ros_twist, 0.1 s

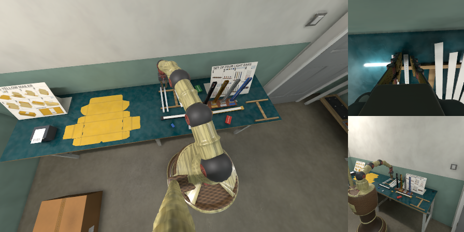R 835 163 776, 5 0 -100, 0 -100 0, 25. Base. Head -9 64. Camera 44 185 1723, 42 -7 -90, -15 -99 0

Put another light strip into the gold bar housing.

twist: {linear: {x: -0.003, y: 0.001, z: -0.018}, angular: {x: 0.00, y: 0.00, z: 0.00}}
gripper: {position: 0.025}
cmd_vel: {linear: {x: 0.000, y: 0.000}, angular: {z: 0.00}}
head: {pan: 0.00, tilt: 0.00}
